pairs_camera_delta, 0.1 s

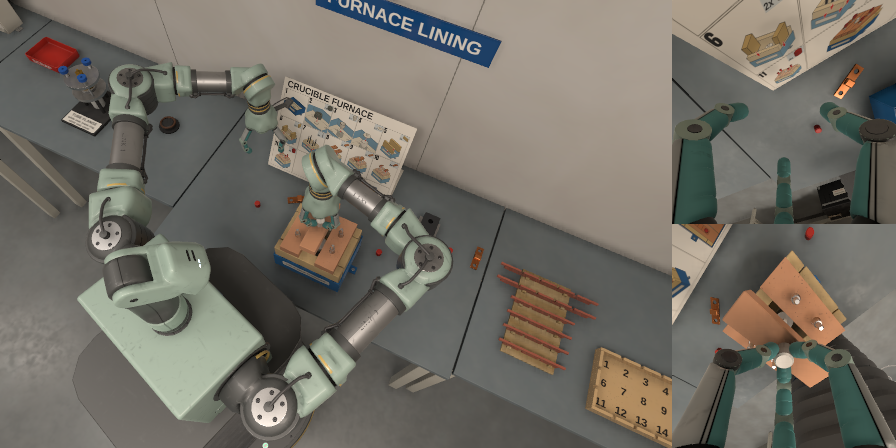R -39 -10 1064, -5 45 89, -18 87 -45, 16, tips 0 -15 146, 13 8 146, -14 8 146. L -214 -247 1245, -6 45 89, 90 41 -15, 90, tips 0 54 147, 46 -27 147, -46 -27 147. Base. Camera 1953, 6 -45 -89

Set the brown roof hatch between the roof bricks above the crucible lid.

R: position x=-5 y=+6 z=+15 rotation rx=+0.1 ry=-0.4 rz=+0.2 grip=-15 thumb thumb_x=+0 thumb_y=+18 thumb_z=-9 index index_x=-22 index_y=-13 index_z=-14 middle middle_x=+22 middle_y=-14 middle_z=-14 | L: position x=+1 y=+0 z=+0 rotation rx=+0.0 ry=+0.0 rz=+0.0 grip=+1 thumb thumb_x=+0 thumb_y=+1 thumb_z=+0 index index_x=+0 index_y=+0 index_z=+0 middle middle_x=+0 middle_y=+0 middle_z=+0 | base forward=+0 left=+0 turn_left=+0.0
